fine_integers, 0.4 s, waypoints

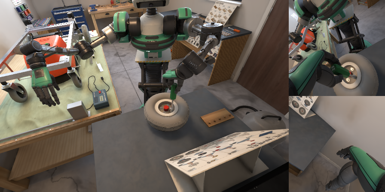R 584 -436 281, 0 0 -100, 89 46 0, 95, tips 15 -8 124, 21 102 126, 4 102 125, -12 103 122, -27 100 104. L 511 120 257, 1 -2 -100, 86 51 0, 23, tips 15 -27 124, 24 -67 125, 6 -64 125, -10 -43 56, -22 -42 51. Base. Camera 1016 49 690, -72 -11 -69, -8 99 -7
58394,-43594,28074,16299,26852,39,9525,1509,-844,12389,2085,10184,12551,412,10177,12523,-1231,10275,12165,-2745,10049,10438,51149,12010,25718,15469,27161,-227,2342,1461,-2721,12449,2429,-6689,12533,600,-6439,12548,-1005,-4306,5593,-2181,-4167,5091,0,0,0

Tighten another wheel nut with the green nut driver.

58368,-43587,28108,16300,26857,54,9538,1479,-945,12417,2094,10243,12493,408,10162,12525,-1235,10270,12164,-2780,10190,10359,51094,12068,25622,21130,23111,38,854,1564,-4059,12110,2323,-6017,12380,590,-5837,12318,-998,-4266,5592,-2136,-4142,5109,2,-1,-3
